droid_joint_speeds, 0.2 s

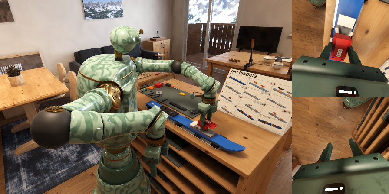R joints 32 108 -32 143 119 -86 79, 282 -371 129, 0 0 -100, 17 98 0, 54. L joints 98 4 -95 70 124 -103 55, 528 -19 100, -1 0 -100, 70 72 0, 49. Torso joints 298. Base. Camera 321 -848 653, -12 89 -44, 99 11 -4

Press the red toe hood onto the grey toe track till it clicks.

[-0.01, -0.01, 0.01, 0.00, 0.00, -0.01, 0.01, 0.51, -0.02, 0.02, 0.03, -0.01, -0.03, 0.02, -0.10, 0.64, 0.000, 0.000, 0.000, 0.00]
